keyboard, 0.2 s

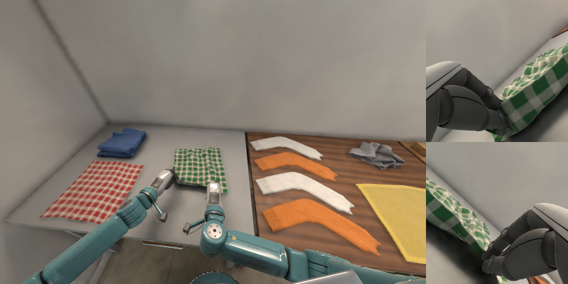R 3 560 303, 6 82 57, 8 -57 82, 0, tips 15 43 125, 22 52 126, 4 46 125. L -171 561 354, 21 82 54, -25 57 -78, 0, tips 14 -46 125, 22 -52 126, 5 -53 126. Base. Head -9 43. Camera 1411, 0 68 73, 100 0 0

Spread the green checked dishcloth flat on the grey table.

B -15 4 0.0
